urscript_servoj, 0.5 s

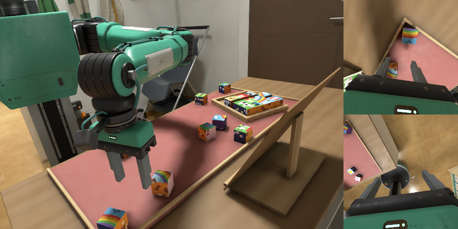R joints 116 45 -90 107 -67 102 -115, 515 -200 330, 0 0 -100, 0 -100 0, 110. L joints 83 26 -82 75 82 -94 -5, 699 145 93, -1 2 -100, -81 -59 -1, 54. Torso joints 585. Base. Camera 1077 73 385, -83 38 -41, 46 88 -11
servoj([2.0266, 0.7796, -1.5694, 1.8631, -1.1645, 1.7801, -2.0140]) # right
rq_move(0) # right
servoj([1.4564, 0.4509, -1.4323, 1.3115, 1.4380, -1.6423, -0.0929]) # left
rq_move(129) # left
set_torso([0.585])
set_base([0.000, 0.000, 0.0000])

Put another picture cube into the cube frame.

servoj([2.0270, 0.7802, -1.5689, 1.8640, -1.1636, 1.7800, -2.0135]) # right
servoj([1.4708, 0.2857, -1.4568, 1.1251, 1.4361, -1.6125, -0.0392]) # left
set_base([0.000, 0.000, 0.0002])
